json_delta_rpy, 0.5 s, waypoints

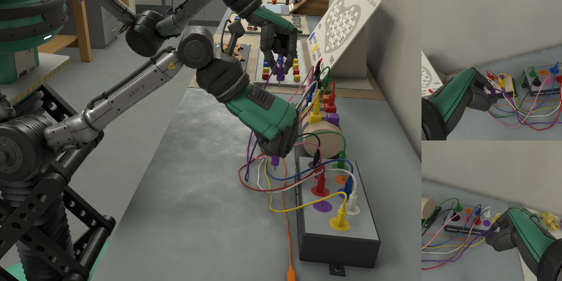R 585 -213 156, 13 25 -96, 95 -31 4, 1, tips 15 36 124, 16 58 125, 7 45 63, -11 43 56, -22 42 51. L 589 54 205, 12 -26 -96, -95 -31 -4, 0, tips 15 -37 124, 16 -57 125, 7 -45 63, -10 -43 56, -22 -42 51. Base. Camera 555 -814 508, -12 86 -49, 99 14 1

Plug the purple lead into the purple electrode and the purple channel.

{"right": {"position": {"x": 50.9, "y": -3.0, "z": -20.0}, "rotation": {"roll": -0.2, "pitch": 0.2, "yaw": 0.0}, "grip": 0.00, "thumb": {"thumb_x": 3.0, "thumb_y": 18.5, "thumb_z": -7.0}, "index": {"index_x": 3.0, "index_y": -17.5, "index_z": -7.0}, "middle": {"middle_x": -0.1, "middle_y": 0.0, "middle_z": -0.1}, "ring": {"ring_x": -0.2, "ring_y": 0.3, "ring_z": -0.2}, "little": {"little_x": 0.7, "little_y": -1.0, "little_z": 0.6}}, "left": {"position": {"x": 73.5, "y": -20.0, "z": 20.0}, "rotation": {"roll": 0.0, "pitch": 0.2, "yaw": 0.0}, "thumb": {"thumb_x": 4.3, "thumb_y": -27.5, "thumb_z": -13.0}, "index": {"index_x": 6.1, "index_y": 29.5, "index_z": -15.3}, "middle": {"middle_x": 0.0, "middle_y": 0.0, "middle_z": -0.2}, "ring": {"ring_x": -0.3, "ring_y": 0.6, "ring_z": 0.3}, "little": {"little_x": 0.4, "little_y": 0.0, "little_z": -0.1}}, "base": {"forward": -0.3, "left": -0.6, "turn_left": 0.0}}
